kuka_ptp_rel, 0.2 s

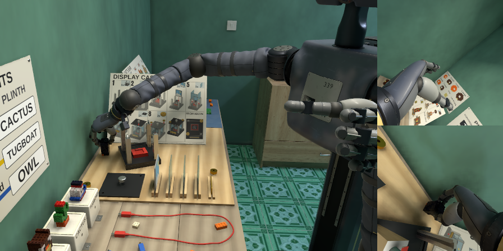R joints 77 53 -94 72 44 -59 45, 655 -478 72, -9 -36 -93, 97 -25 0, 23, tips 15 29 124, 23 67 125, 6 67 125, -10 41 58, -21 40 52. L joints 25 19 16 140 0 -65 95, 517 363 481, 95 -28 14, -25 -95 -22, 96, tips 15 12 123, 21 -106 124, 4 -106 125, -13 -107 122, -28 -104 102. Torso joints 692. Base. Camera 792 610 608, -37 -84 -40, -92 40 3

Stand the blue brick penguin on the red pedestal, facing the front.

R: PTP_REL {A1 2.88, A2 1.32, A3 1.64, A4 2.26, A5 1.76, A6 -3.61, A7 -2.76}
R: GRIP(8.4)
R: SET_ring({ring_x -0.9, ring_y 0.7, ring_z -0.3})
R: SET_little({little_x -0.4, little_y 1.0, little_z -0.7})
